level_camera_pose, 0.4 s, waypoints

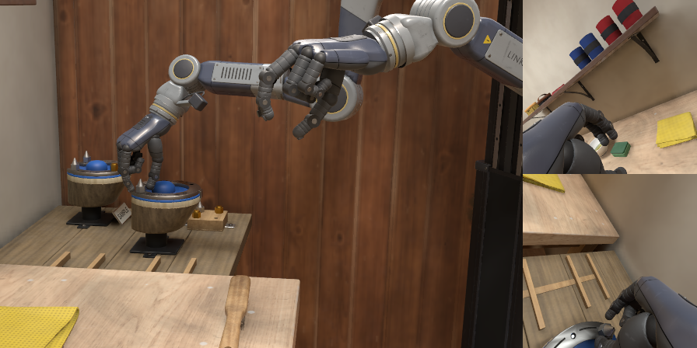R -231 357 1409, 0 100 1, -86 1 -50, 12, tips 15 28 124, 15 67 125, 6 43 74, -10 40 66, -22 39 60. L 31 141 898, -48 87 -13, 82 50 29, 36, tips 15 -21 125, 24 -72 125, 6 -72 125, -10 -40 66, -21 -39 59. Base. Camera 501, 0 23 97, 100 -2 0
R442589602500600501414501450012t500500500i500500500m500500500r500500500l500500500 L508535475452587487582550529036t500500500i500500500m500500500r500500500l500500500 B500500500

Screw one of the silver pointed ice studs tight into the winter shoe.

R442589602500600500479501402012t500501500r500500501l500500499 L508535474452587487582550529035r500500499
